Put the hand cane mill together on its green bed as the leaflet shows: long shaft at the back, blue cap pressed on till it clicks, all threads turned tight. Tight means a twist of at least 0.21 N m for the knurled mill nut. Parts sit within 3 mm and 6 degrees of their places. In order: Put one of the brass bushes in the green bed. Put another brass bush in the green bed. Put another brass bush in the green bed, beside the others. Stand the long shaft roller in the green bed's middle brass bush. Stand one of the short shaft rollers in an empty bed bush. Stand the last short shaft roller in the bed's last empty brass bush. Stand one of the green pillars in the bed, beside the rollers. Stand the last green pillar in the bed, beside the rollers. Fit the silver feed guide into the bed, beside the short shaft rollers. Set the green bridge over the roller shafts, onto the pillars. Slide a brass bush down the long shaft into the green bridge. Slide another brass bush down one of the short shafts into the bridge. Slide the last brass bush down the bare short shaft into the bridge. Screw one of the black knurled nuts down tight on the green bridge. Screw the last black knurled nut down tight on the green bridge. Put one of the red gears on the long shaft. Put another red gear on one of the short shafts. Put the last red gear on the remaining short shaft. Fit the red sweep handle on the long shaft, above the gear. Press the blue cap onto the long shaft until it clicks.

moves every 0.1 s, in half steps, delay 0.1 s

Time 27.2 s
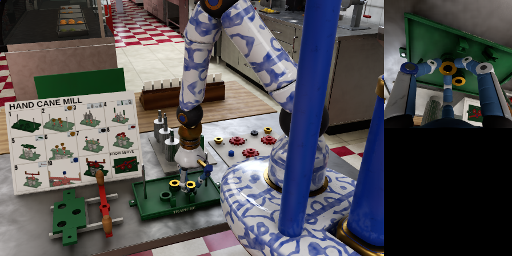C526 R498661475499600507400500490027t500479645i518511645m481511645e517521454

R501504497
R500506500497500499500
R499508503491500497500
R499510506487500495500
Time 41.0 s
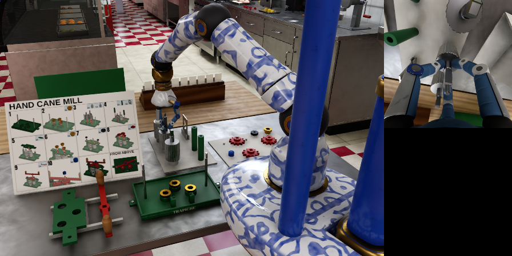C526 R474643543500600500400500493016t500485647i514508646m486508647e515540485

Ri498499500m500499500
Rt500510495i490494494m511494494
Rt500520490i480488486m521488485
Rt500525486i473485478m528484478
R500494500i473485479
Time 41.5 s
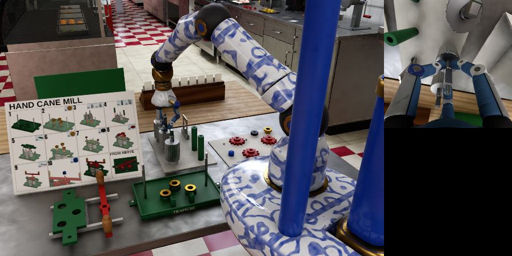C526 R474644543500600500400500493010t500487646i511506646m488507646e515540485

R500478500
R499454498t500522487
R494432492
R489414483500496500500
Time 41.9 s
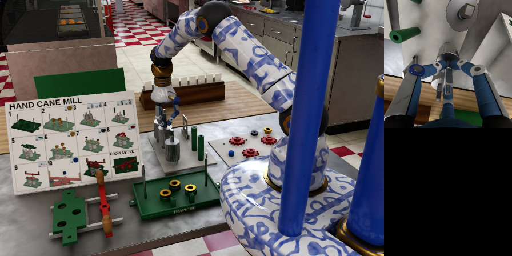C526 R474638543500600500400500493009t500488646i511507646m488507646e516538484

R476418465500494500500
R468430442500492500500
R469452419500490500500
R482470406500488500500
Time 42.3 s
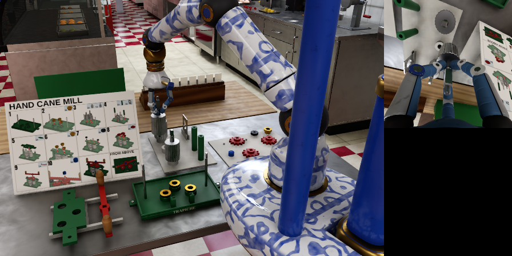C526 R469624535500600500401500489009t500488646i511507646m488507646e518530477

R505486397499488498500
R526496393499490498500
R543502393499490498500
R553504396497488499500
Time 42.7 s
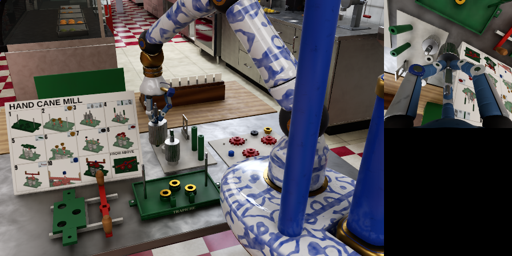C526 R471621510500600501402500480009t500488646i511507646m488507646e523520464

R555506400497488499500
R554512405499488498500
R540528420499490498500e521484466
R523542438499492498500
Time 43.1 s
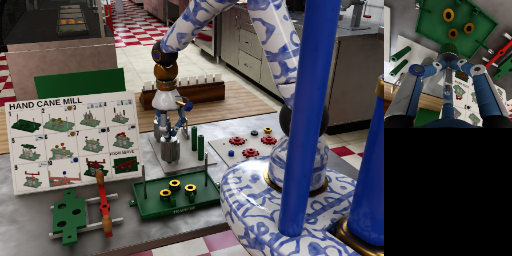C526 R483625488500600501404500471009t500488646i511507646m488507646e534511454

R511548463499494498500
R506542484
R503522493
Ri473486480m528485479
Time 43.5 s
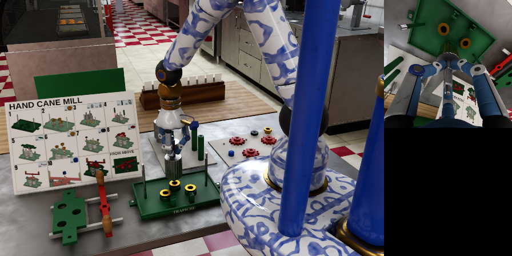C526 R485636481501600500405501468009t500488646i511507646m488507646e531512452

R500494500
R501494502
hold
hold
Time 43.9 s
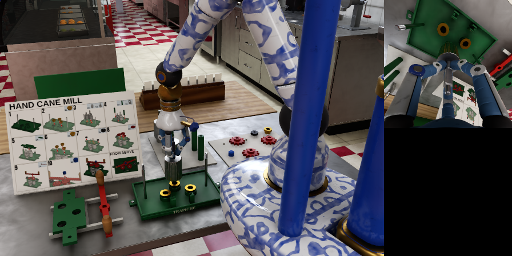C526 R485636481501600500405501468009t500488646i511507646m488507646e530512453

hold
hold
hold
R502494499501498502500
